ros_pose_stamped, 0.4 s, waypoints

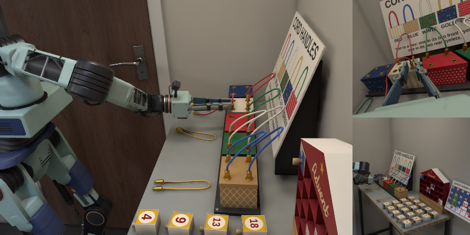R 651 189 109, 98 16 -9, 16 -99 -2, 20. Base. Camera 725 -816 584, -22 86 -45, 98 19 -11
pose: {position: {x: 0.6513, y: 0.1889, z: 0.1087}, orientation: {x: -0.738, y: -0.051, z: -0.671, w: 0.060}}
gripper: {position: 0.0205}
base: {forward: 0.0000, left: 0.0000, turn_left: 0.000}

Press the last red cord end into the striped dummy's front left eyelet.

pose: {position: {x: 0.6072, y: 0.2076, z: 0.1205}, orientation: {x: -0.841, y: -0.053, z: -0.532, w: 0.087}}
base: {forward: 0.0000, left: 0.0001, turn_left: 0.000}
